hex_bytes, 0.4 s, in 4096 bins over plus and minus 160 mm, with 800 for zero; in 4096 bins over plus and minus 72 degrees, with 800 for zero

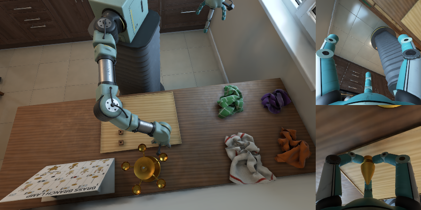R 5 963 171, 0 100 0, -72 0 69, 22, tips 0 -20 132, 16 9 132, -16 9 132. L 265 584 752, 0 100 0, -34 0 -94, 142, tips 0 82 147, 71 -41 147, -71 -41 147. Base. Camera 1010, -2 92 39, 100 2 0

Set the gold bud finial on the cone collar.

8DA7E43DF8037FE726F2E800800800800800800800800800800800800800800800000800800800800800800800800800800800800
